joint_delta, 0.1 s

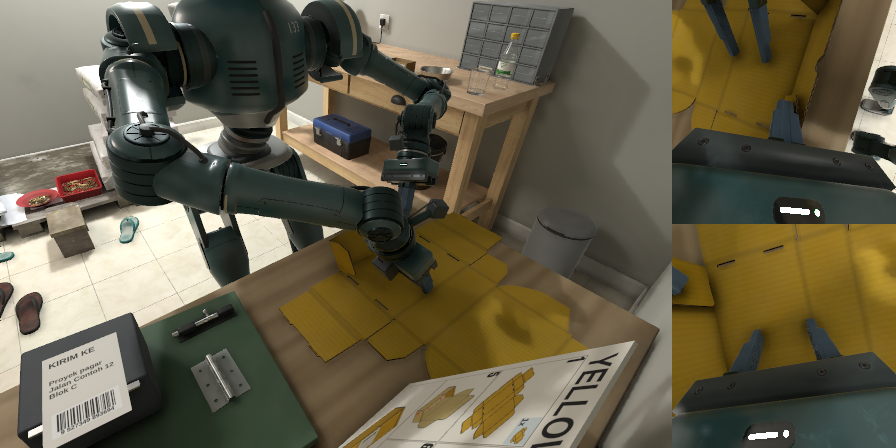R joints 79 19 -95 71 -75 54 -45, 535 22 838, 1 52 -85, 100 -1 0, 60. L joints 44 53 -59 124 -122 60 -27, 429 107 871, 37 -50 -78, -92 -10 -37, 0. Torso joints 363. Base. Camera 797 -393 1286, -61 53 -59, 64 77 3

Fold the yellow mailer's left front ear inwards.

R494495495490496498496501 L500498499495502499497500 B500500500
